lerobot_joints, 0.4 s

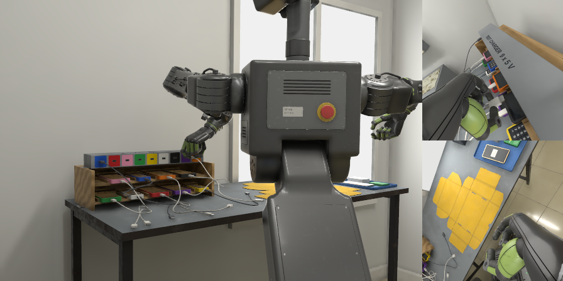R joints 118 79 -117 76 -51 76 -121, 471 -420 265, -3 91 -42, 55 -33 -77, 8, tips 17 30 107, 18 64 108, 6 44 74, -10 40 66, -21 39 59. L joints 103 21 -122 71 -87 106 -14, 532 268 153, 8 13 -99, 50 -86 -7, 3, tips 18 -33 106, 18 -58 108, 6 -45 62, -10 -43 56, -22 -42 51. Torso joints 423. Base. Camera -1055 302 303, 100 -7 -5, -7 -100 1
{"right_j1.pos": 118.3, "right_j2.pos": 78.8, "right_j3.pos": -117.3, "right_j4.pos": 76.4, "right_j5.pos": -50.8, "right_j6.pos": 75.7, "right_j7.pos": -120.9, "right_grip.pos": 9, "right_thumb_x.pos": 17.3, "right_thumb_y.pos": 30.2, "right_thumb_z.pos": 106.6, "right_index_x.pos": 18.0, "right_index_y.pos": 63.7, "right_index_z.pos": 107.6, "right_middle_x.pos": 5.8, "right_middle_y.pos": 43.6, "right_middle_z.pos": 74.5, "right_ring_x.pos": -9.8, "right_ring_y.pos": 40.0, "right_ring_z.pos": 66.2, "right_little_x.pos": -21.4, "right_little_y.pos": 39.0, "right_little_z.pos": 59.3, "left_j1.pos": 102.8, "left_j2.pos": 21.3, "left_j3.pos": -122.4, "left_j4.pos": 71.3, "left_j5.pos": -86.9, "left_j6.pos": 106.1, "left_j7.pos": -14.4, "left_grip.pos": 3, "left_thumb_x.pos": 17.7, "left_thumb_y.pos": -33.2, "left_thumb_z.pos": 106.3, "left_index_x.pos": 18.4, "left_index_y.pos": -58.1, "left_index_z.pos": 107.7, "left_middle_x.pos": 6.2, "left_middle_y.pos": -44.6, "left_middle_z.pos": 62.5, "left_ring_x.pos": -9.8, "left_ring_y.pos": -43.4, "left_ring_z.pos": 55.9, "left_little_x.pos": -21.8, "left_little_y.pos": -42.1, "left_little_z.pos": 50.8, "t1.pos": 422.5, "forward.pos": 0.0, "left.pos": 0.0, "turn_left.pos": 0.0}

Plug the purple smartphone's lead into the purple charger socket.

{"right_j1.pos": 118.3, "right_j2.pos": 78.7, "right_j3.pos": -117.3, "right_j4.pos": 76.4, "right_j5.pos": -50.8, "right_j6.pos": 75.7, "right_j7.pos": -120.9, "right_grip.pos": 9, "right_thumb_x.pos": 17.3, "right_thumb_y.pos": 30.1, "right_thumb_z.pos": 106.6, "right_index_x.pos": 17.5, "right_index_y.pos": 63.2, "right_index_z.pos": 107.7, "right_middle_x.pos": 5.7, "right_middle_y.pos": 43.8, "right_middle_z.pos": 74.8, "right_ring_x.pos": -9.9, "right_ring_y.pos": 40.0, "right_ring_z.pos": 66.3, "right_little_x.pos": -20.9, "right_little_y.pos": 39.2, "right_little_z.pos": 59.1, "left_j1.pos": 102.3, "left_j2.pos": 21.9, "left_j3.pos": -122.0, "left_j4.pos": 69.0, "left_j5.pos": -87.6, "left_j6.pos": 104.3, "left_j7.pos": -16.4, "left_grip.pos": 0, "left_thumb_x.pos": 19.1, "left_thumb_y.pos": -46.2, "left_thumb_z.pos": 99.3, "left_index_x.pos": 21.3, "left_index_y.pos": -44.4, "left_index_z.pos": 99.9, "left_middle_x.pos": 6.2, "left_middle_y.pos": -44.6, "left_middle_z.pos": 62.4, "left_ring_x.pos": -9.9, "left_ring_y.pos": -43.6, "left_ring_z.pos": 55.6, "left_little_x.pos": -21.3, "left_little_y.pos": -41.6, "left_little_z.pos": 51.2, "t1.pos": 422.5, "forward.pos": 0.0, "left.pos": 0.0, "turn_left.pos": 0.0}
